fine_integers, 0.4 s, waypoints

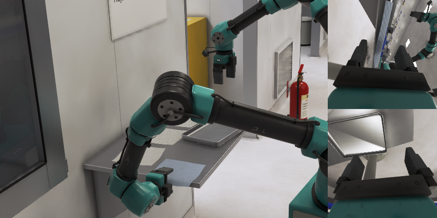R 652 -312 201, 0 0 -100, 0 -100 0, 94. L 564 258 5, 16 -98 -15, 2 -15 99, 64. Camera -325 1479 773, 55 -77 -32, -82 -57 -5
65156,-31247,20054,31414,0,4,9400,56398,25833,452,17169,1339,1263,6396

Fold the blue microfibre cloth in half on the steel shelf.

65170,-31260,20048,31417,0,0,9400,56513,24750,380,17091,1363,1227,6396
